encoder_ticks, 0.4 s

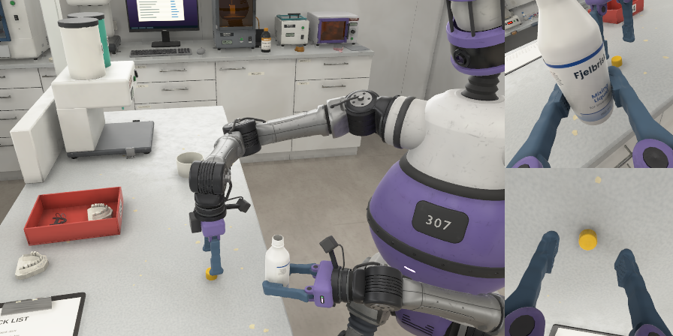R joints 62 58 -56 91 -105 100 -114, 513 -400 59, 0 0 -100, 62 78 0, 70. L joints 42 -3 -54 78 -113 30 -33, 524 -224 96, 29 -94 -18, -96 -30 0, 41. Torso joints 263. Camera 1070 109 687, -72 -51 -47, -58 81 0
2750,2704,1411,3085,854,3180,753,70,2528,2014,1433,2935,760,2391,1668,41,263

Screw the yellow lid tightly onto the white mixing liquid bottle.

2719,2696,1397,3065,834,3135,743,70,2528,2014,1433,2936,759,2392,1668,31,264
